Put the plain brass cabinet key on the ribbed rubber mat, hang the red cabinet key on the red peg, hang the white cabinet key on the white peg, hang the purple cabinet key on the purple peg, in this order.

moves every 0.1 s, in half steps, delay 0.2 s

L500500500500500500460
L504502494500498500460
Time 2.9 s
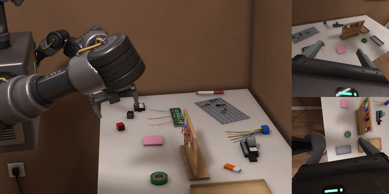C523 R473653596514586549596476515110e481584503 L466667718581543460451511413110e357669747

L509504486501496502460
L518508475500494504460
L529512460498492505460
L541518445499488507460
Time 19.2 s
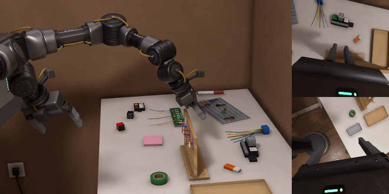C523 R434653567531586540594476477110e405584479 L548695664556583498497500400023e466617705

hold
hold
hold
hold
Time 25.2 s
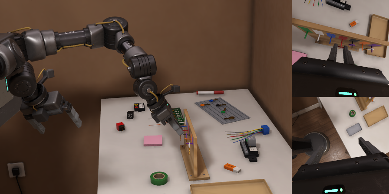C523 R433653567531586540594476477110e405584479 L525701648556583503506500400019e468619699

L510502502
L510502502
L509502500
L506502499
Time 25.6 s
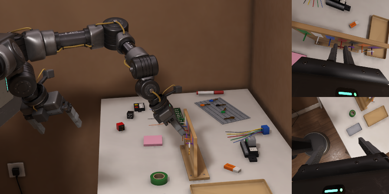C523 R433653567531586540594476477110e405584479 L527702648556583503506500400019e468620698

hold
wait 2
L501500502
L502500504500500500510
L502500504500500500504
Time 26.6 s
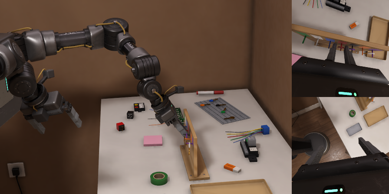C523 R433653567531586540594476477110e405584479 L529702648556583503506500400023e468620698

L463470485
L469482457501500502500
L484496430501500502505
L494508409
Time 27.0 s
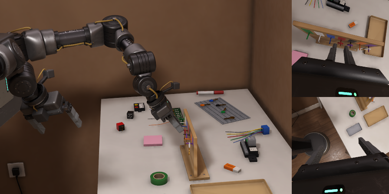C523 R433653567531586540594476477110e405584479 L524697647556582503506500400023e468617699

L496510405e518502408
L500512421e511502420
L504512442
L509514469
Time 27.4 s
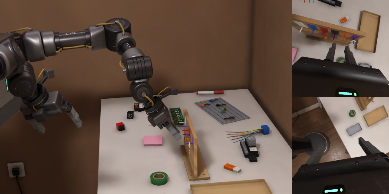C523 R433653567531586540594476477110e405584479 L522698632556583503506500400028e472617683

L513510486
L511508499
hold
hold
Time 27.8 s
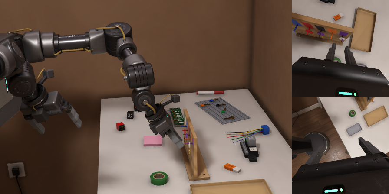C523 R433653567532586540594476477110e405584479 L523701622556583503506500400028e473619674

hold
hold
L507502501
L514504502
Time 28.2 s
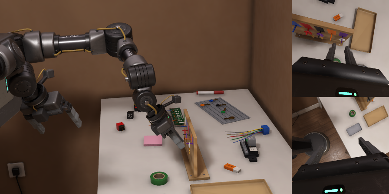C523 R433653567531586540594476477110e405584479 L524701622556583503506500400028e473619674

L521506502
L526506502
L522506500
L516504501
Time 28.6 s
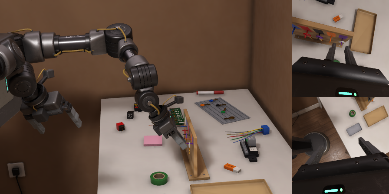C523 R433653567531586540594476477110e405584479 L526701622556583503506500400028e473620674

L509502500
hold
hold
L498500501498500501488
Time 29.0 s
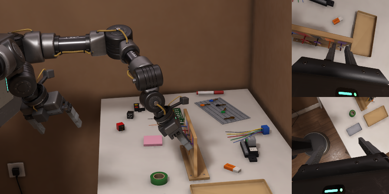C523 R433653567531586540594476477110e405584479 L530703622556583503506500400028e473621673

hold
L500500500
hold
hold
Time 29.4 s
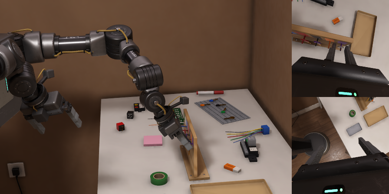C523 R433653567531586540594476477110e405584479 L530703622555583503506499400021e473621674

hold
L498498501
L494496501
L484492499
L471490501
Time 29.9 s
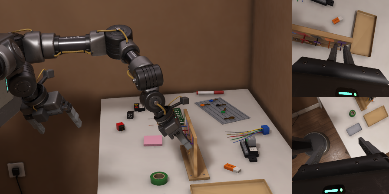C523 R433653567531586540594476477110e405584479 L530703622555583503506499400019e473621674

L460488509
L456488525502500499500
L468492555
L480498584
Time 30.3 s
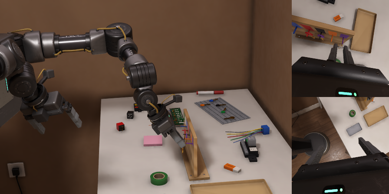C523 R433653567531586540594476477110e405584479 L524700623556583503506499400019e473620676

L490502611
L492502624e468494618
L492502616e464494609
L497500603e462498596
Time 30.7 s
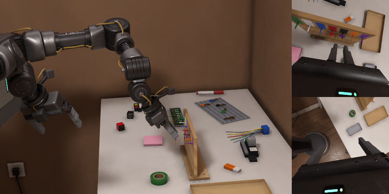C523 R433653567531586540594476477110e405584479 L520700642556583503506500400019e470619692

L508502581e464504575
L519504558e477504548
L523510531
L523506513
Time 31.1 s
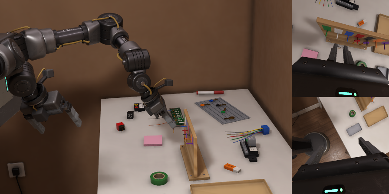C523 R433653567532586540594476477110e405584479 L520700662556583503506500400019e463618712

L513502503
hold
hold
hold
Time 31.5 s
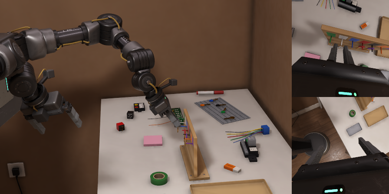C523 R433653567531586540594476477110e405584479 L524702665556583503506500400019e461619714

hold
L504500500
L506500499
L509500500
L509502500
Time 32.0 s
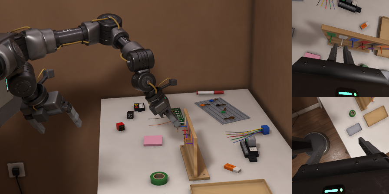C523 R433653567531586540594476477110e405584479 L524702665556583503506500400019e461619714

L512504501
L511504499
L509502500
L507500501
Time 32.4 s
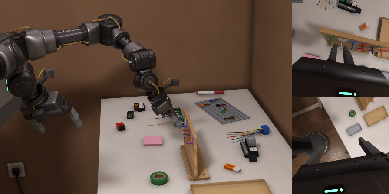C523 R433653567531586540594476477110e405584479 L526702665556583503506500400019e462620713

hold
hold
L500500500
hold
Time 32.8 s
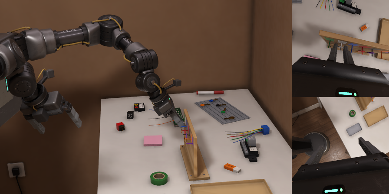C523 R433653567531586540594476477110e405584479 L527702665556583503506500400019e462620713

hold
L500502500
L503502501500500500510
L503502501500500500509
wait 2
L500498500
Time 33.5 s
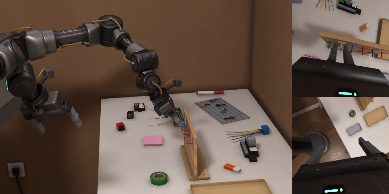C523 R433653567531586540594476477110e405584479 L528703665556583503506500400023e462620713

L496488500
L488478499
L473470496
L461470486
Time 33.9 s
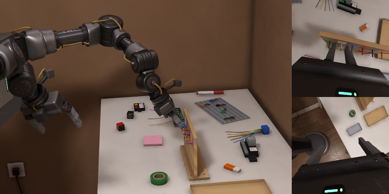C523 R433653567531586540594476477110e405584479 L528703665556583503506500400028e462620713

L468480460
L482496430500500500495
L494508409e537498418
L499512406e536498409
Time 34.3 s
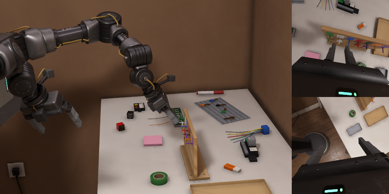C523 R433653567531586540594476477110e405584479 L521697661556583503506500400028e462617713

L500512421
L504512442
L508512467
L511512487
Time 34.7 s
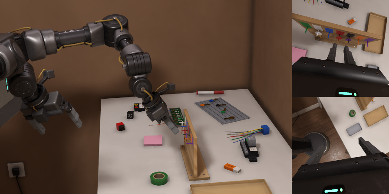C523 R433653566531586540594476477110e405584479 L521699643556583503506500400023e469617696

L511508499
hold
hold
hold
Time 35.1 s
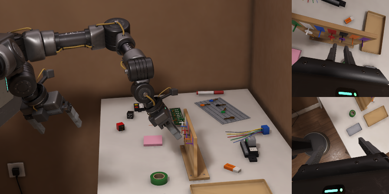C523 R433653567531586540594476477110e405584479 L523701639556583503506500400023e470619691

hold
L507502501
L513504500
L522506500
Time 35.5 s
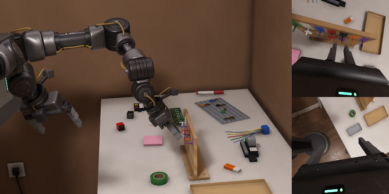C523 R433653567531586540594476477110e405584479 L523701639556583503506500400023e470619691

L527508500
L523506502
L516504501
hold
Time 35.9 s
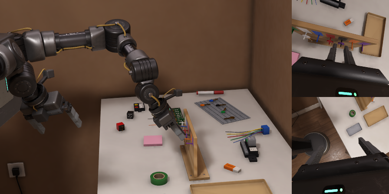C523 R433653567531586540594476477110e405584479 L527702639556583503506500400023e471620690

L503500501
hold
L500500500500500500493
hold
hold
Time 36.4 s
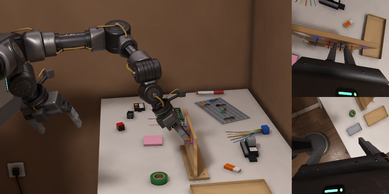C523 R433653567531586540594476477110e405584479 L529703639556583503506500400023e471620690

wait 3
L498498501
L494496501
L482492500
L471490497
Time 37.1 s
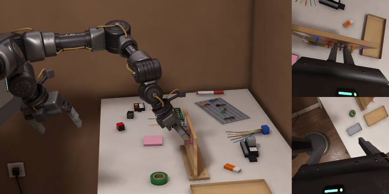C523 R433653567531586540594476477110e405584479 L529703639556583503506500400019e471620690

L461488489
L458488475
L473492447
L493496425
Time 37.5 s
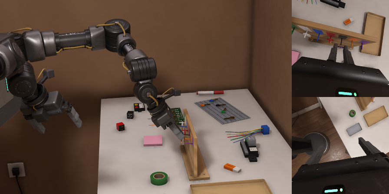C523 R433653567531586540594476477110e405584479 L525701639556583503506500400019e470619691

L512502427
L524506447
L527506473
L523504493
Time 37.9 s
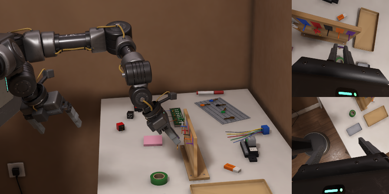C523 R433653567531586540594476477110e405584479 L521700626556583503506500400019e473619679

L512502501
L504502500
hold
hold
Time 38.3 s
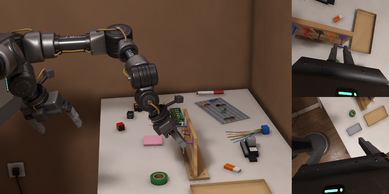C523 R433653567531586540594476477110e405584479 L526701622556583503506500400019e473620675

hold
L503500501
L505502502
L507502501
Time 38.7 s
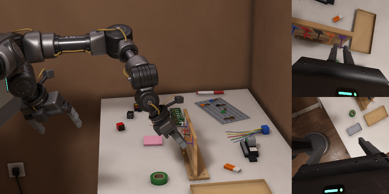C523 R433653567531586540594476477110e405584479 L526701622556583503506500400019e473621675

L509502500
L512502501
L510502502
L509502500
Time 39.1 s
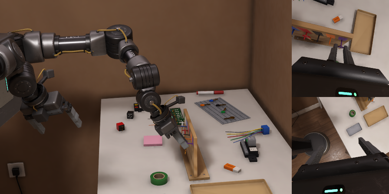C523 R433653567531586540594476477110e405584479 L528702622556583503506500400019e473621674

L507502501
L504502500
hold
hold
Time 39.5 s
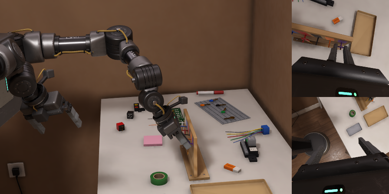C523 R433653567531586540594476477110e405584479 L530702622556583503506500400019e473622674

hold
L500500500
L503502501500500500510
L503502501500500500509
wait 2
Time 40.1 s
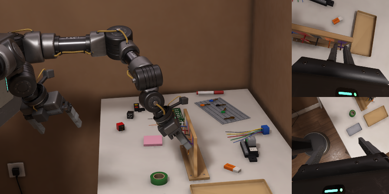C523 R433653567531586540594476477110e405584479 L530703622556583503506500400019e473622674

hold
hold
hold
hold
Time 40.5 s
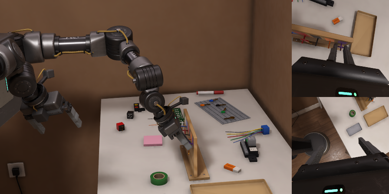C523 R433653567531586540594476477110e405584479 L530703622556583503506500400027e473622674

L500498500
L496490500e501484497
L488478499e500476500
L474466498e499478507
L461456498e498472510
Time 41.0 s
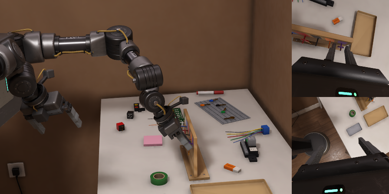C523 R433653567531586540594476477110e405584479 L530703622556583503506500400028e473621674

L450446499e496454506
L443442498500500500540e494436501
L447446498501498502540e492434493
L456454498501498502540e490436489
